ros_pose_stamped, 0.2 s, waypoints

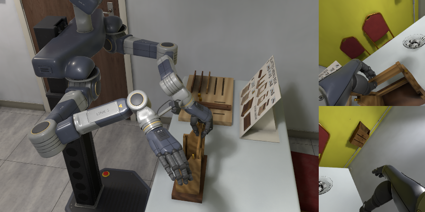R 473 -541 376, 27 -32 -91, 58 -70 42, 96, tips 15 -12 123, 21 106 124, 4 106 125, -13 107 122, -28 104 102. L 528 -225 262, 0 1 -100, -100 0 0, 3, tips 15 -36 124, 24 -54 126, 6 -55 125, -10 -43 56, -22 -42 51. Base. Camera 547 -1198 1084, -15 80 -58, 99 16 -3
right_pose: {position: {x: 0.4734, y: -0.5406, z: 0.3761}, orientation: {x: 0.918, y: 0.334, z: 0.073, w: 0.202}}
right_gripper: {position: 0.0960}
right_thumb: {thumb_x: 0.0150, thumb_y: -0.0121, thumb_z: 0.1231}
right_index: {index_x: 0.0211, index_y: 0.1057, index_z: 0.1242}
right_middle: {middle_x: 0.0040, middle_y: 0.1063, middle_z: 0.1253}
right_ring: {ring_x: -0.0125, ring_y: 0.1067, ring_z: 0.1216}
right_little: {little_x: -0.0281, little_y: 0.1044, little_z: 0.1022}
left_pose: {position: {x: 0.5281, y: -0.2249, z: 0.2624}, orientation: {x: -0.707, y: 0.707, z: 0.003, w: 0.001}}
left_gripper: {position: 0.0028}
left_thumb: {thumb_x: 0.0153, thumb_y: -0.0363, thumb_z: 0.1244}
left_index: {index_x: 0.0240, index_y: -0.0536, index_z: 0.1256}
left_middle: {middle_x: 0.0064, middle_y: -0.0546, middle_z: 0.1251}
left_ring: {ring_x: -0.0101, ring_y: -0.0430, ring_z: 0.0556}
left_little: {little_x: -0.0220, little_y: -0.0418, little_z: 0.0508}
base: {forward: 0.0000, left: 0.0000, turn_left: 0.000}

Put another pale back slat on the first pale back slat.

right_pose: {position: {x: 0.4734, y: -0.5405, z: 0.3761}, orientation: {x: 0.918, y: 0.334, z: 0.073, w: 0.202}}
right_thumb: {thumb_x: 0.0149, thumb_y: -0.0120, thumb_z: 0.1231}
right_ring: {ring_x: -0.0126, ring_y: 0.1067, ring_z: 0.1216}
right_little: {little_x: -0.0282, little_y: 0.1043, little_z: 0.1022}
left_pose: {position: {x: 0.5282, y: -0.2252, z: 0.2556}, orientation: {x: -0.707, y: 0.707, z: 0.003, w: 0.001}}
left_gripper: {position: 0.0000}
left_thumb: {thumb_x: 0.0189, thumb_y: -0.0534, thumb_z: 0.1184}
left_index: {index_x: 0.0213, index_y: -0.0427, index_z: 0.1209}
left_middle: {middle_x: 0.0057, middle_y: -0.0470, middle_z: 0.1209}
left_ring: {ring_x: -0.0102, ring_y: -0.0432, ring_z: 0.0556}
left_little: {little_x: -0.0213, little_y: -0.0409, little_z: 0.0512}
